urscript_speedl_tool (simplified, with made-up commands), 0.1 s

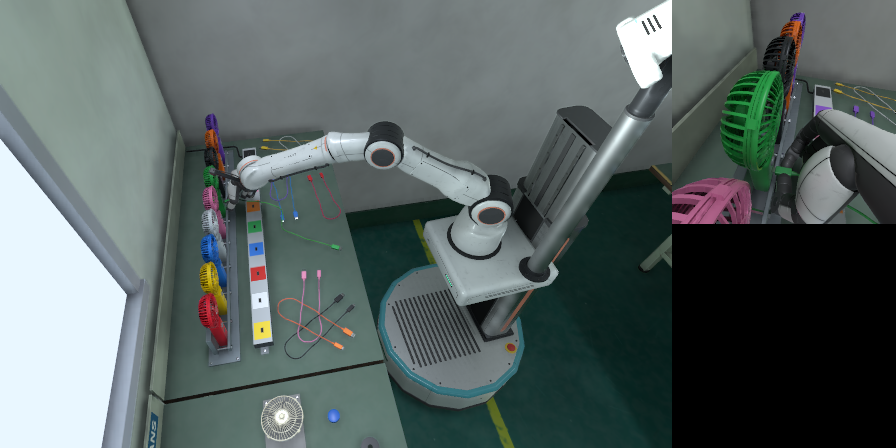R -398 1077 990, -44 88 -17, -7 15 99, 0, tips 23 53 154, 26 80 156, 9 64 89, -14 61 79, -31 59 72. Base. Camera 1137, -1 77 64, 100 1 0

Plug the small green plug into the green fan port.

speedl(in_tool([0.010, -0.008, 0.007, 0.00, 0.00, 0.00]), a=5)
rq_move(255)
set_thumb([0.009, 0.011, -0.011])
set_index([0.000, 0.000, 0.000])
set_middle([0.000, 0.000, 0.000])
set_ring([0.000, 0.000, 0.000])
set_little([0.000, 0.000, 0.000])
set_base([0.000, 0.000, 0.00])
